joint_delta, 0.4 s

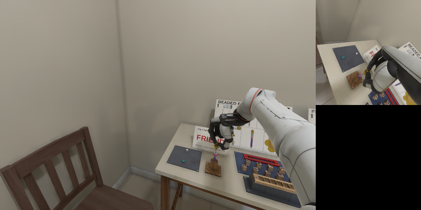R joints 18 0 91 3 70 -58, 607 -75 145, -1 1 -100, 96 27 -1, 0, tips 24 51 154, 26 81 156, 9 62 92, -14 58 82, -31 58 74. Torso joints 230. Base. Camera 34 164 540, 94 8 -32, 8 -100 0

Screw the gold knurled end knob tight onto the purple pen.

R419446559280402965500t501507498i501494498m500502496r499502498l500501498 B500500500
